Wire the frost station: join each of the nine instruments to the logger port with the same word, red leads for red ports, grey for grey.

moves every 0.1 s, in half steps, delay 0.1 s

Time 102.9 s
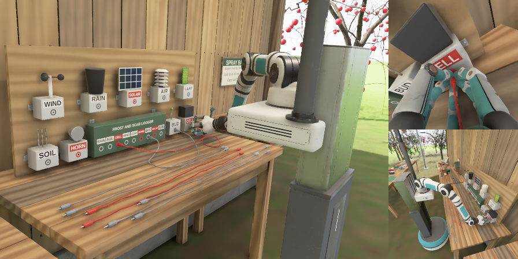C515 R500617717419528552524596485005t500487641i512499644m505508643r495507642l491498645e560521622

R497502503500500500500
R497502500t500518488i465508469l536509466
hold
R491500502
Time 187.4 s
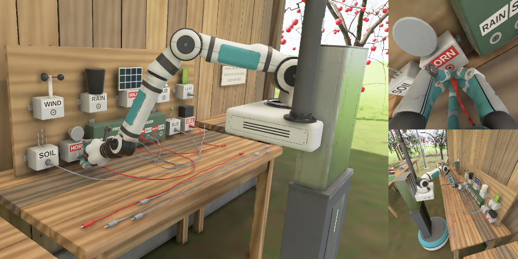C515 R390617571428540557531592476007t500487642i511497646m507509643r494508642l490497646e487504535

R494498508
R494496508t500515490l537512462
R494496508
R494496508
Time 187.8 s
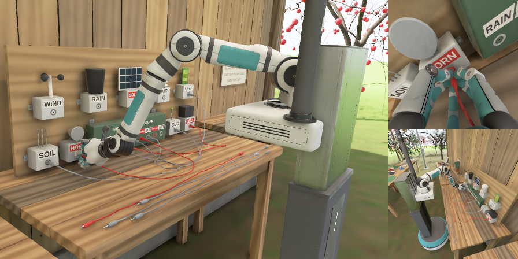C515 R389617572428540556532592476007t500487642i511497645m507508643r494508642l490498646e487505536

R492496509
R488496510
R486498511
R487498513
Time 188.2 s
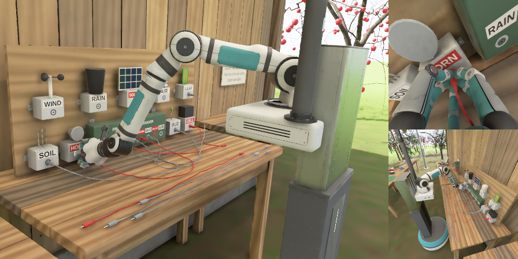C515 R387617573428540556532592476006t500487642i511497645m506509643r494509642l490498645e486506537

R487498513t500515491l537510463
R483498514
R480498517t500518487i464510467m482473473r518474473l536509466
R477498519500502503500
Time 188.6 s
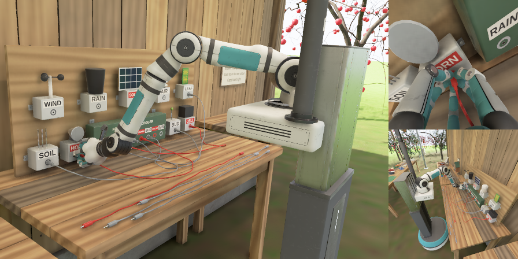C515 R387617573428540556532592476006t500488641i511498645m506509643r495509642l490499645e486506537

R500500503500500500500
R501500502500500500500
hold
hold
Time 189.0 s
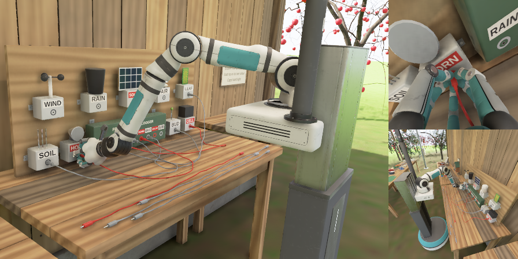C515 R387617573428539557532592476006t500488641i512499645m506509643r495509642l490499645e486506537

hold
hold
R503498500
hold
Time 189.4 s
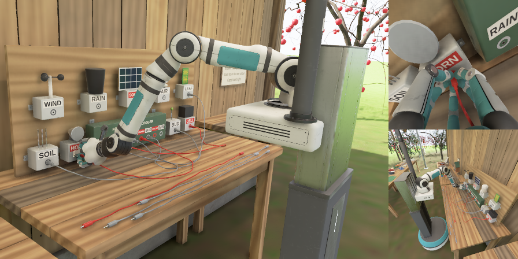C515 R387617573428539557531592476006t500488641i512499645m506509643r495509642l490499645e486506537

hold
hold
R503496500
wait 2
Rr519474473l535509466
Ri465510468m483475474r518475475l534509468
R503498500t500509495i482505487m491486489r510487490l518505487
R501498502t500500501i501500500m501500500r502500500l499500500
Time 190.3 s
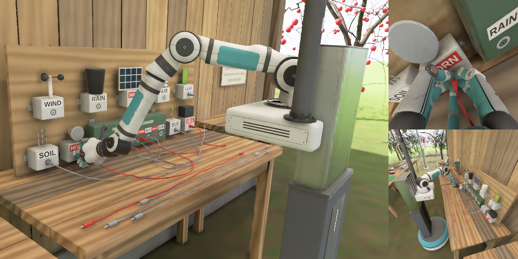C515 R387617573428539557531592476006t500488641i512499645m506509643r495509643l490499645e486506537

R500500503498500501500t500499500i501500500m502500500r501500500l498500500
Ri501500499m501500499r501500499
Rt500499499i500500499m501500499r501500499l499500499
Rt500499500i501500500r500500499l499500500
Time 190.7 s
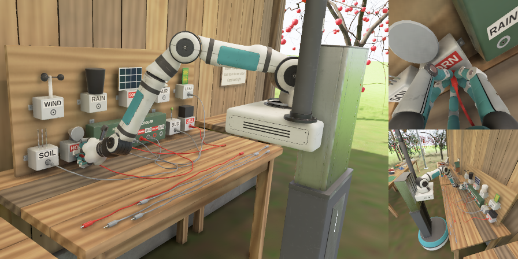C515 R387617573428539557531592476011t500486642i514498646m509511644r494511644l488498646e486506537

Rt500498500m501501500r499501499l498499500
Rt500498500
Rt500498500i501499500
R503498500
hold
R504496499m499500500l501500500
R516494492
R535490476t500498501i502499500m501502500r497502501l499499500
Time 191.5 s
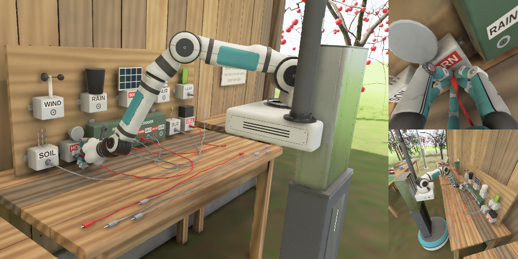C515 R387617573428539557531592476014t500484641i515497645m510512644r493512643l486497645e486506537

R550478464501496494500t500498502i502499501m501503501r497503502l498499501
R560464456500492484500t500499502i503499501m502503501r497503502l497498501
R570448455499492480500t500498503i505497501m502503502r497503502l494497501
R577430455497496481500t500497503m503503502r497503502l494497501
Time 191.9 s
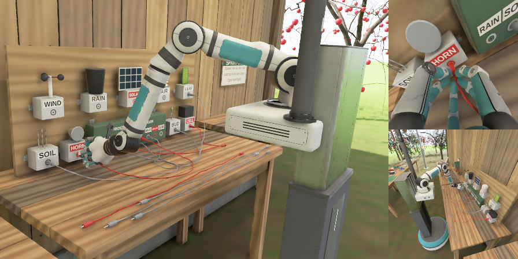C515 R396613566428543554537590477019t500482643i517496646m510515644r491514644l485496646e489496533

R589432476496504480500m502503502r497503502
R605448504494512477500t500497501m502502501l497499500
R614466528492518475500t500498501i501499500
R615478542490522475500r499501500
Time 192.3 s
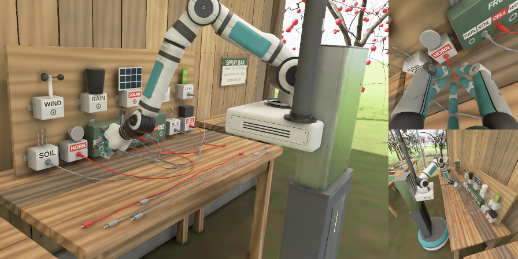C515 R416601561436555554549583473027t500479646i521494646m513518646r488517646l479494647e499474530

R615486548488524476500
R615490551486526477500
R613492552485528479500
R613494555483530480500
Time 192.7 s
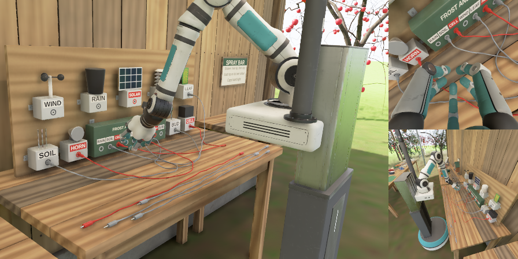C515 R441598570457570557557570458029t500477647i522493646m513518646r487518646l479493646e510461534

R613496555480532483500
R611498556480534485500
R613500557480536488500
R613502557478540489500
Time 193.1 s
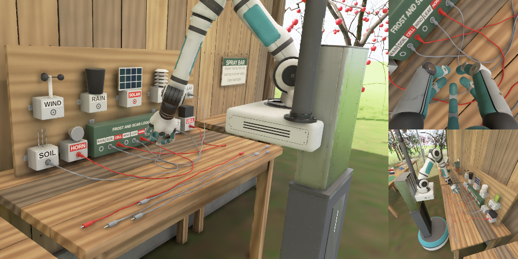C515 R465598581479581554553556436029t500477647i522493646m513518646r487518646l478493646e519453542

R611502559478542495500
R611502559477544498500
R611504559479546499500
R609508560480550504500
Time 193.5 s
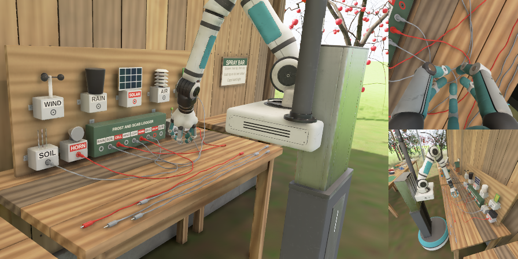C515 R490599594497590543531541415029t500477647i522493646m513518646r487518646l478493646e529448552

R609510560481552505500
R609510563484554508500
R609514563485556510500
R608518561488556510500
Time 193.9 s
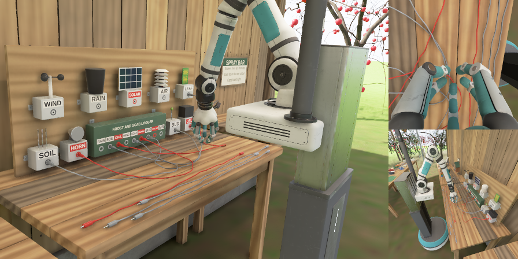C515 R514601606506596528494528404029t500477647i522493646m513518646r487518646l478493646e539446564

R602524564490552510500
R596528563494548508500
R584530558495540504500
R568532550498530501500
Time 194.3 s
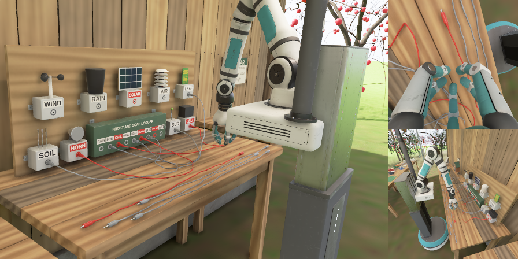C515 R536607620507598517455518413029t500477647i522493646m513518646r487518646l478493646e549450579

R549530540500520500500
R531526529499514498500
R518516519
R508506509
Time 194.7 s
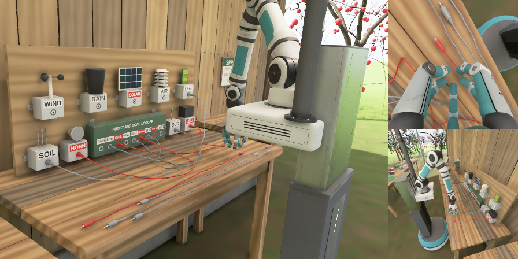C515 R548614629509599513440516422029t500477647i522493646m513518646r487518646l478493646e553456589

hold
R500498500
hold
hold
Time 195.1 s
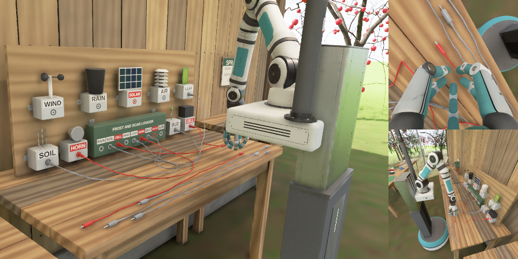C515 R549615630510599513440516422029t500477647i522493646m513518646r487518646l478493646e554457591

R502498499
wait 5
R500500497
hold
hold
